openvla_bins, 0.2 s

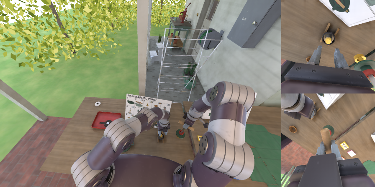R 331 232 737, 0 69 72, 61 -57 55, 23. L 185 336 855, 5 82 57, 98 -15 13, 43. Base. Camera 959, 0 -69 -72

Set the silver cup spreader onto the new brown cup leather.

128 128 128 128 128 128 0 126 141 143 128 128 128 115 128 128 128
